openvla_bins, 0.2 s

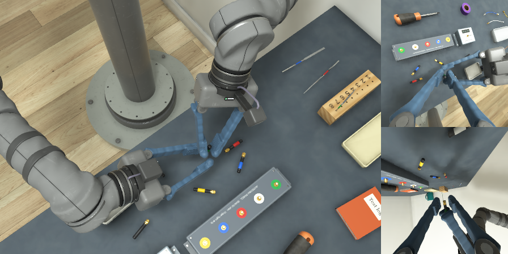R 21 61 738, 79 -25 55, -48 -81 33, 22. L 36 41 711, -16 75 65, -96 4 -29, 6. Camera 821, 0 -37 -93

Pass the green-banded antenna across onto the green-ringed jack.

120 131 124 127 127 127 45 129 128 127 128 128 128 0
